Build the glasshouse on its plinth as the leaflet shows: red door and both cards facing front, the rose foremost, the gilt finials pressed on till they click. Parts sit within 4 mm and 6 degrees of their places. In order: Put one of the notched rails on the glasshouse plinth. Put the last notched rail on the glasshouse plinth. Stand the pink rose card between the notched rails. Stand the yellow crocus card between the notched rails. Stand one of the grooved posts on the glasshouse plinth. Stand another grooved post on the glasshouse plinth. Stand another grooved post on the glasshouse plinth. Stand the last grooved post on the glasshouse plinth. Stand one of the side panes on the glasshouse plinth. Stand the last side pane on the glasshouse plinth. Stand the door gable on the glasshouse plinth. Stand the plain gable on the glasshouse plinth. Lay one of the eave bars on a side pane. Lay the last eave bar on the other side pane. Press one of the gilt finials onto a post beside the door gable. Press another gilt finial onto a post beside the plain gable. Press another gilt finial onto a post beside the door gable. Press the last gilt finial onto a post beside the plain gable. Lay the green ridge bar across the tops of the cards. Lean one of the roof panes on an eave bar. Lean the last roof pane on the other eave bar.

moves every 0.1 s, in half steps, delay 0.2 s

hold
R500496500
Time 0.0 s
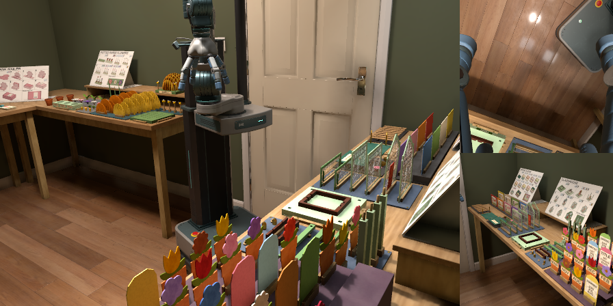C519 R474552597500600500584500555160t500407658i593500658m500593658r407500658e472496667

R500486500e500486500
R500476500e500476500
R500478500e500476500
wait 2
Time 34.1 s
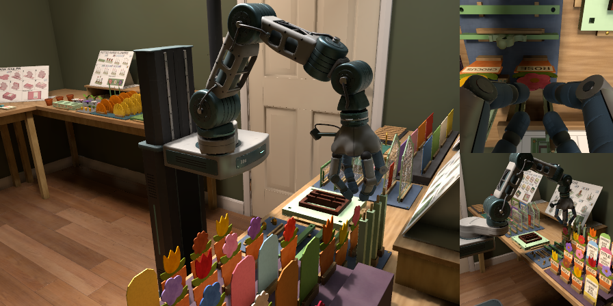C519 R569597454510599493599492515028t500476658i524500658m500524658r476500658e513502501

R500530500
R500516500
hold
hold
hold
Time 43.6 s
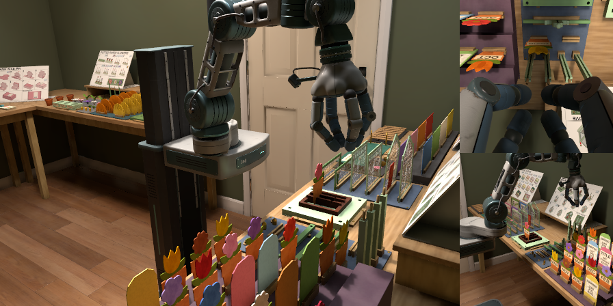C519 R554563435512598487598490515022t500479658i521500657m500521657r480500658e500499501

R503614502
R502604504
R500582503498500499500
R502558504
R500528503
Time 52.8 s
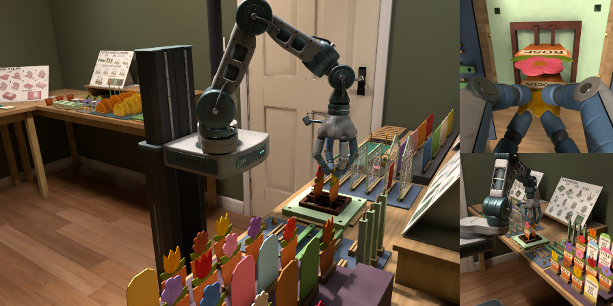C519 R570604508495599488599506512022t500479657i521500657m500520657r479500657e514498523

R462424529502492501500
R438444548502486501500
R419466559499482502500
R413480557500478503500
R424488530502470501500
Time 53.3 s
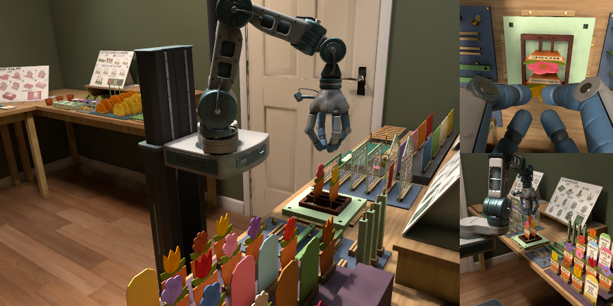C519 R563586514496599489598506517022t500479657i521500657m500520657r479500657e499493524

R442488493503462502500
R483490449502464504500
R525492418500470503500
R550496405500478503500
R554496403500480500500
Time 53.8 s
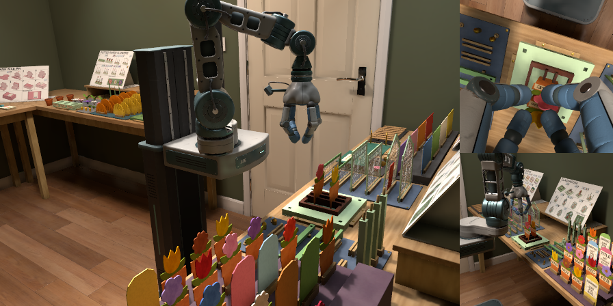C519 R547581517499599489590506543022t500479657i521500657m500520657r479500657e481492524

R554494403500480500500
R554494403498480499500
R554496403497482500500
R553496402497482500500
R553494402498482499500
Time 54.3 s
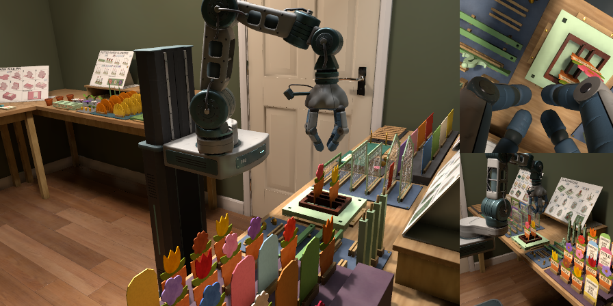C519 R559580495499599490581506558022t500479657i521500657m500520657r479500657e496493521

R554496403498480499500
R554498403498480499500
R556500404498480499500e565540449
R552508409498482499500
R545518419498486499500
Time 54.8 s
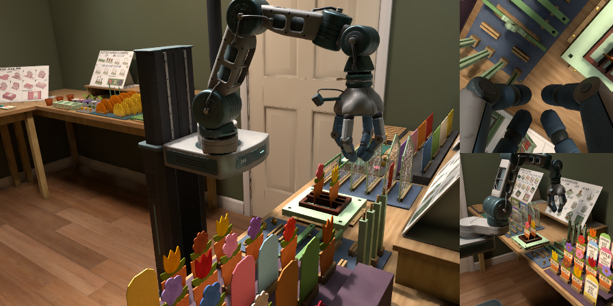C519 R573579467501599490568507573022t500479657i521500657m500520657r479500657e513498510

R529530449498490499500
R515536481
R504524498
R502510501
hold
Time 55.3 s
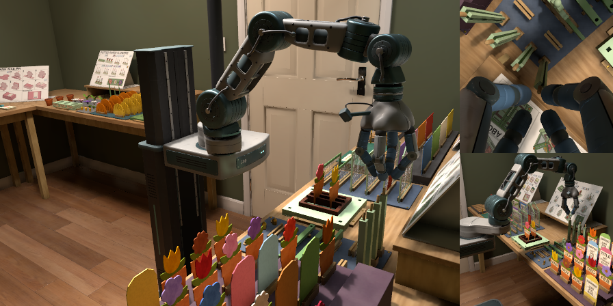C519 R582584450502600490560506580022t500479657i521500657m500520657r479500657e525507500

hold
hold
R503516500497502510500
R504532501494502521500
R508546503494502521500
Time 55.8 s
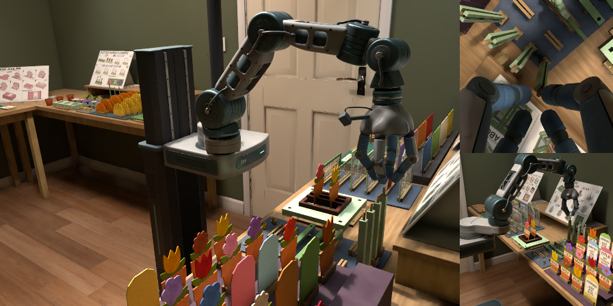C519 R582585451503599490560507580022t500479657i521500657m500520657r479500657e524507500

R503550502495502514500
R497544500
R497532500
R502516501
R500506500
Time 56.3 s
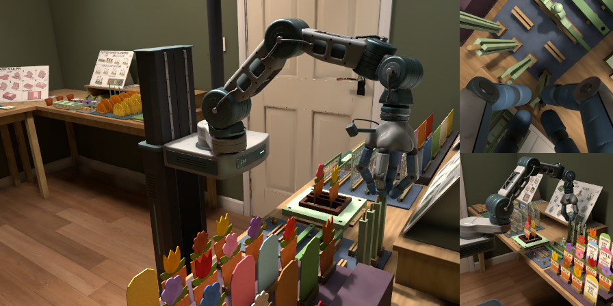C519 R582595450490599486560517578022t500479657i521500657m500520657r479500657e535512501

hold
hold
hold
R502500501t500505500i495500500m500496500r505500500
hold
Rt500505500i495500500r505500500
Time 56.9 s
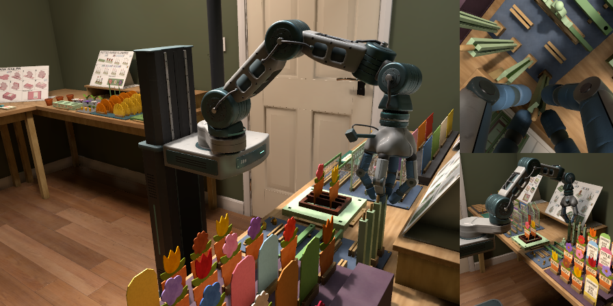C519 R582598450490599486560517578022t500479657i521500657m500520657r479500657e535513501

Rt500505500i495500500m500496500r505500500
Rt500505500i495500500m500496500r505500500
Rt500501500i499500500m500499500r501500500
Rt500510494i483500490m500484491r517500490
Rt500520486i469500478m500470479r531500478
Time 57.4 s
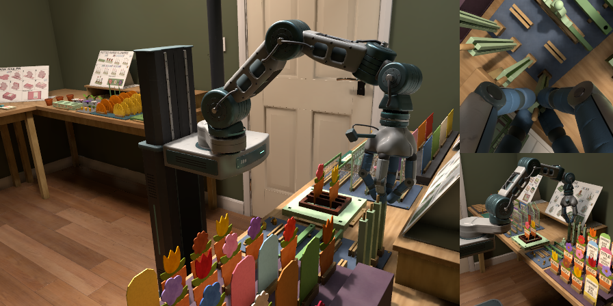C519 R583598451490599486560517578012t500485658i515500658m500516657r485500658e535513501

Rt500527480i460500467m500461468r540500467
Rt500526482i462500469m500462470
Rm500463471r538500469
R498498499
hold
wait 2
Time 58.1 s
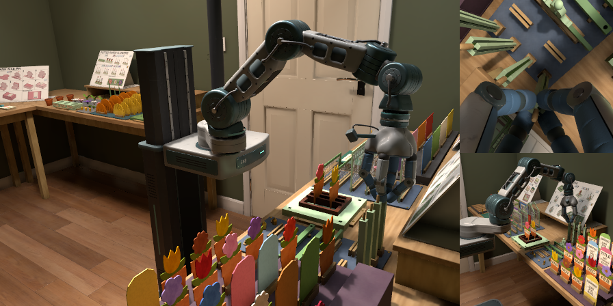C519 R583598451490599486560517578007t500487656i513500657m500514656r487500657e535513501

R500482500
R500460503500502500500
R503440520500518500500
R506434545500536497500
R513452575501560496500e496484532
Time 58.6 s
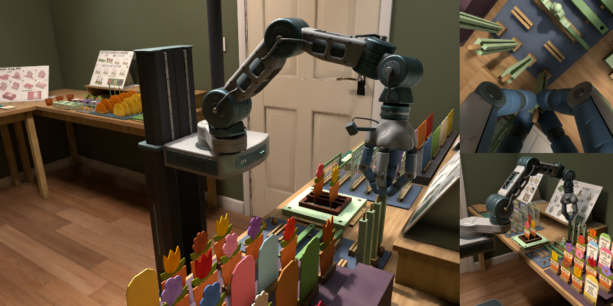C519 R582592451490599487561517577007t500488656i513500657m500514656r487500657e534511501

R516476598502580494500e487492530
R517496606500590493500e478496529
R516504611500592493500
R515506612502592491500
R516506611503592490500
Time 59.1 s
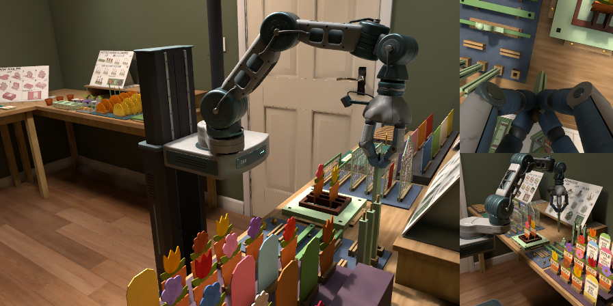C519 R586584473489599493596512526007t500488656i513500657m500514656r487500657e532508509

R515508608503592490500
R514508609505590491500
R509508606505590491500
R500506601503590492500
R487506596505592494500
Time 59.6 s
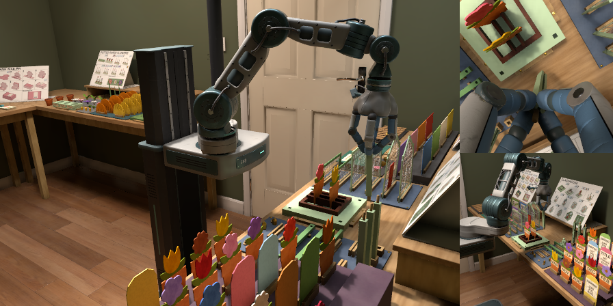C519 R590586501495600500585504448007t500488656i513500657m500514656r487500657e526505516

R476508590506592495500e461486521
R457508578508592496500
R441506570510590497500
R425506561508590499500
R414508555510590500500
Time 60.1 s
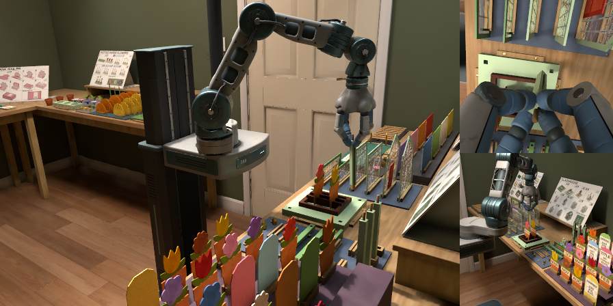C519 R586588523501600504528504404007t500488656i513500657m500514656r487500657e517501522

R408510550512586501500t500524483i462500469r539500468
R413512544512580501500
R438520531509556502500
R467524517506532502500
R490518507
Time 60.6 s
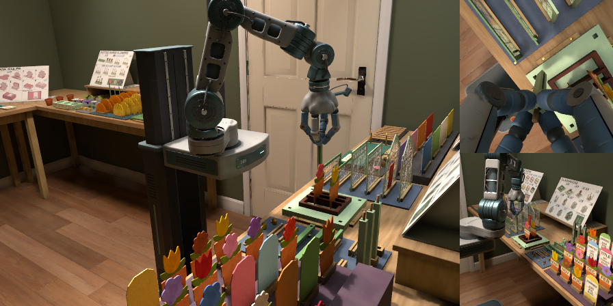C519 R565590537507599509453512413007t500488656i513500657m500514656r487500657e496495525

hold
R500500500500500500500
hold
hold
R500502500498502503500
R500502500495504504500
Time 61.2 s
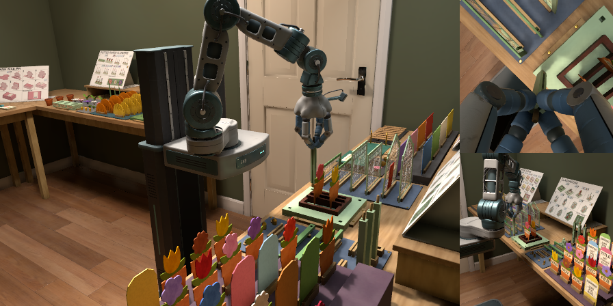C519 R561593540508599511441513421007t500488656i513500657m500514656r487500657e493494526

R500504500
R499504502
R498508499
R500510500
R500512500
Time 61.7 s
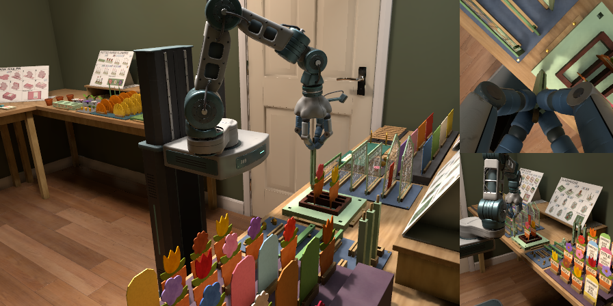C519 R561594540506599508439511421007t500488656i513500657m500514656r487500657e494494526

R500512500
R500516500
R500516500t500524484r539500467
R500510500
hold
